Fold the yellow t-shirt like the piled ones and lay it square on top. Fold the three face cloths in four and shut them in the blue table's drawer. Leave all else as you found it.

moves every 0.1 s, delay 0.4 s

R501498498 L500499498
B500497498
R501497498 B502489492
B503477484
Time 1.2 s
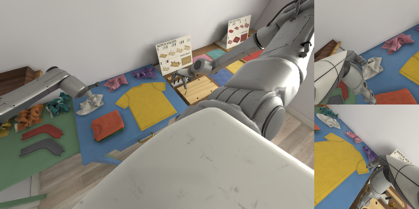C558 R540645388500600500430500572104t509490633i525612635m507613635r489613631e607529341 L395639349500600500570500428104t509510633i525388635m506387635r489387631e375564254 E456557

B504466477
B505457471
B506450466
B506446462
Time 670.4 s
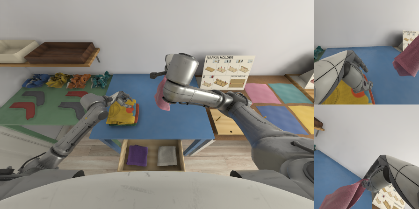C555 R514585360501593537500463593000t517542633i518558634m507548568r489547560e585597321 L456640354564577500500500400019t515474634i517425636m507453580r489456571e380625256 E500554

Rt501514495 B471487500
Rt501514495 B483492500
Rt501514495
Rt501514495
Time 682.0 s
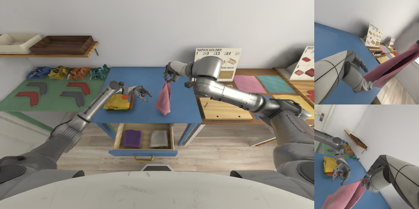C555 R514598362474593526435463566000t517542633i518558634m507548568r489547560e621589300 L485641366578539451455482413019t515474634i517425636m507453580r489456571e396619288 E500554

Rt501514495
Rt501514495
Rt501514495
Rt501514495
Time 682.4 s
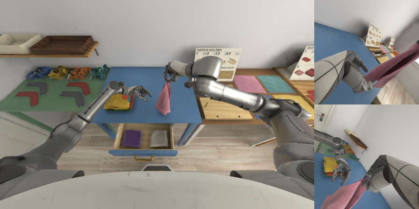C555 R514598362474593526435463566000t517542633i518558634m507548568r489547560e621589300 L485641366578539451455482413019t515474634i517425636m507453580r489456571e396619288 E500554

Rt501514495 L502501495499498500500
Rt501514495 L504504489498495500500
Rt501514495 L506505485497493499500
Rt501514495 L507504485497493499500
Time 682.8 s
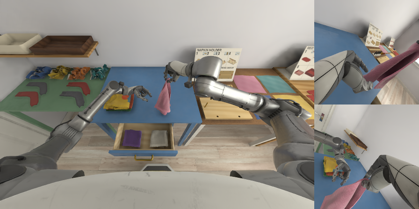C555 R514598362474593526435463566000t517542633i518558634m507548568r489547560e621589300 L485641366578539451455482413019t515474634i517425636m507453580r489456571e396619288 E500554

Rt501514495 L507505486496493499500
Rt501514495 L508506487496493499500
Rt501514495 L509506488496493499500
Rt501514495 L510505489496493499500
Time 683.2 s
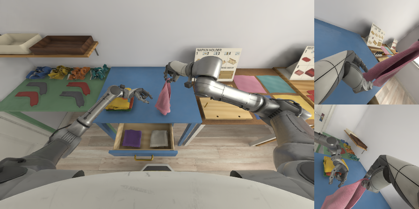C555 R514598362474593526435463566000t517542633i518558634m507548568r489547560e621589300 L487643362582537456461479410019t515474634i517425636m507453580r489456571e395622283 E500554

Rt501514495 L511505490498495500500t500499500
Rt501514495 L512505490i500501500
Rt501514495 L513505492500499500500t500498499i500503499
Rt501514495 L513504493t500500501i500501500
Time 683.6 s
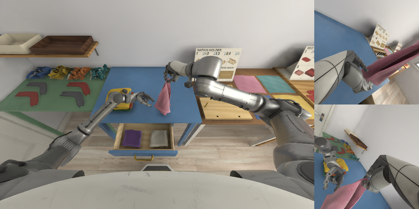C555 R514598363474593526435463566000t517542633i518558634m507548568r489547560e621589300 L490646358586534463470474408019t515474634i517425636m507453580r489456571e395626276 E500554

Rt501514495 L513504494t500498500i500503500
Rt501514495 L513504495t500494499i500507499m500500498r500500498
Rt501514495 L510502497t500499500i499500500m500500501r500501500
Rt501514495 Lt500501500m500500501r500500501
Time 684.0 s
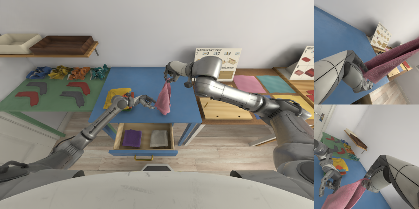C555 R514598363474593526435463566000t517542633i518558634m507548568r489547560e621589301 L496648355588533465474473407017t515472634i517426635m507453580r489456571e398630272 E500554

Rt501514495 Lm500500501r500500501
Rt501514495
Rt501514495 Lt500501500
Rt501514495
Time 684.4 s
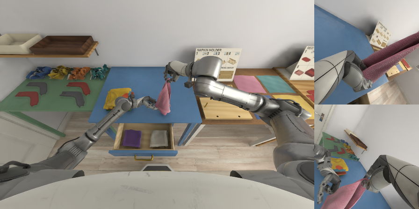C555 R514598363474593526435463566000t517542633i518558634m507548568r489547560e621589301 L500650353588533465474473407013t515470634i516429635m507453580r489457571e401632271 E500554

Rt501514495
Rt501514495
Rt501514495 L500498499
Rt501514495
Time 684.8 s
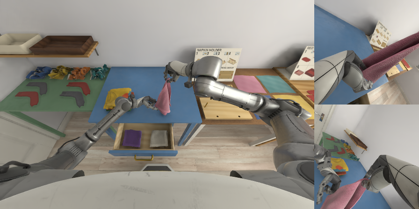C555 R514598363474593526435463566000t517542633i518558634m507548568r489547560e621589301 L500649353588533465474473407016t515472634i516427635m507453580r489457571e401632271 E500554

Rt501514495
Rt501514495
Rt501514495
Rt501514495 Lt500498500i500502500
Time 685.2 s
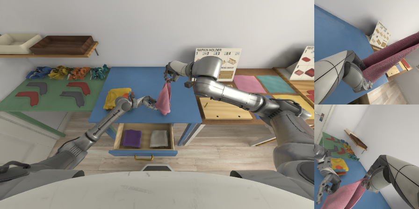C555 R514598363474593526435463566000t517542633i518558634m507548568r489547560e621589300 L500649353588533465474473407016t515472634i516427635m507453580r489457571e401632271 E500554

Rt501514495 Lt500496499i501504499
Rt501514495 Lt500501500i500501500
Rt501514495 Lt500498500i500502500
Rt501514495
Rt501514495 L499500499t500501500i499500500
Rt501514495 Lt500499500i500503500
Rt501514495 Li500501500
Rt501514495 Lt500493499i501507498m500500499r500500499
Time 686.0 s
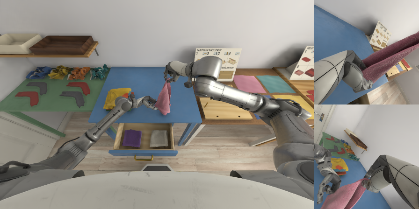C555 R514598363474593526435463566000t517542633i518558634m507548568r489547560e621589301 L500649353588533465474473407014t515470634i517429635m507453580r489457571e401632271 E500554

Rt501514495 Lt500500501i500502500m500499500r500500501
Rt501514495 Lt500498500m500500501r500500501
Rt501514495 Lt500497499i500503499m500500499r500500499
Rt501514495 Lt500500501i500499500m500501500r500500499
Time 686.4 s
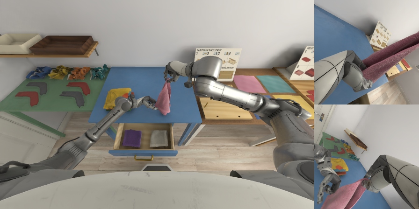C555 R514598363474593526435463566000t517542633i518558634m507548568r489547560e621589301 L500649353588533465474473407011t515469634i517431635m507453580r489457571e401632271 E500554

Rt501514495 Lt500499500i500501500
Rt501514495 Lt500495499i501505499m500500499r500500499
Rt501514495 Lt500498500i499500501m500499500r500500501
Rt501514495 Lt501497501i500502501
Rt501514495 L500499498500501499500t500499500i499500500m500500501r500500501
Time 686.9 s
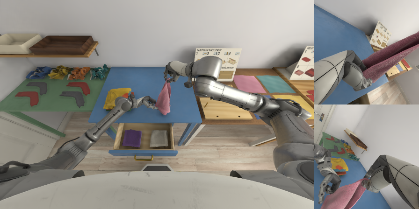C555 R514598363474593526435463566000t517542633i518558634m507548568r489547560e621589301 L500649353588533465474473407007t516466634i517434635m507453580r489457571e401632271 E500554

Rt501514495 Lt500501500i500501500
Rt501514495 L500499499500500500500t500498500i500503500
Rt501514495 Lt500496499i500503499
Rt501514495 Lt500501500i500501500
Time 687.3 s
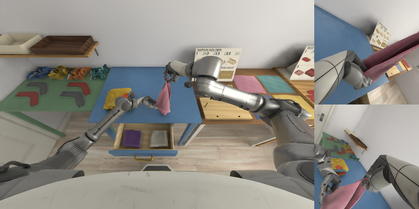C555 R514598363474593526435463566000t517542633i518558634m507548568r489547560e621589301 L500649353588533465473473407003t516463635i517436636m507453580r489457571e401632271 E500554

Rt501514495 Lt500498500i500501500
Rt501514495 Lt500497499i500503499
Rt501514495 Lt501489497i502510497m500500497r500500497
Rt501514495 Lt500501500i500499500m500500499r500500499
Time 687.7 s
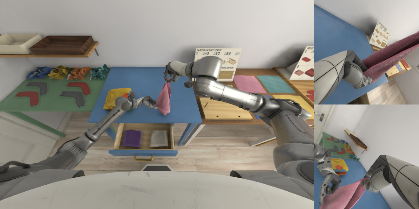C555 R514598363474593526435463566000t517542633i518558634m507548568r489547560e621589300 L500649353588533465473473408000t517461634i517439635m507453580r489457571e401631272 E500554

Rt501514495 Lt500501500i500499500m500500501
Rt501514495 Lt500494498i501506498m499500500r500499500
Rt501514495 Lt501487496i502513496m500500496r500500497
Rt501514495 Lt501485495i502514495m500500496
Rt501514495 Lt501485495m500500497r500500497
Rt501514495 Lt501484495i502514494m500500497r500500497
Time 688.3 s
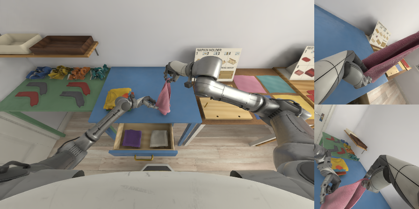C555 R514598363474593526435463566000t517542633i518558634m507548568r489547560e621589301 L500649353588533465473473408000t517460634i518440635m507453580r489457570e401631272 E500554

Rt501514495 Lt501484495m500500497r500500497
Rt501514495 Lt501484494m500500497r500499497
Rt501514495 Lt502484494i503515494m500500497r500499497
Rt501514495 Lt502484494m500500497r500499497
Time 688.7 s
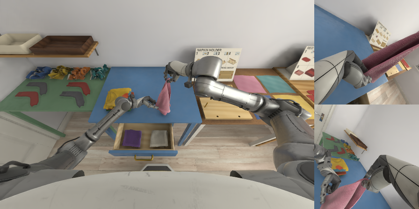C555 R514598363474593526435463566000t517542633i518558634m507548568r489547560e621589301 L500649353588533465473473408000t517459634i518442635m507453576r489456567e401631272 E500554

Rt501514495 Lt502484494m500500497
Rt501514495 Lt501485495m500500497r500499498
Rt501514495 Lt501485495m500499498
Rt501514495 Lt501485495m500499498r500498499
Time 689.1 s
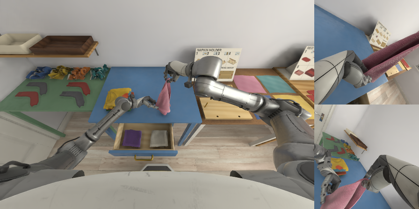C555 R514598363474593526435463566000t517542633i518558634m507548568r489547560e621589301 L500649353588533465473473408000t517458634i518441635m507453572r489455563e401631272 E500554

Rt501514495 Lt501485494
Rt501514495 Lt501485494
Rt501514495 Lt501485494
Rt501514495 L498498499501500501500t501484494
R500500497501503500500t501514495 L493494498504499505500t501484495i502516494
R501500496501506500500t501514495 L488490497507497509500t501484495
